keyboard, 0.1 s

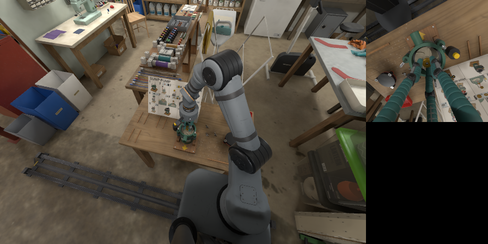R 30 730 429, 0 100 -1, -100 0 -8, 24. Base. Head 15 57. Camera 914, 0 84 54, 100 0 0

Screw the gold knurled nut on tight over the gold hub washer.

> e12 x24
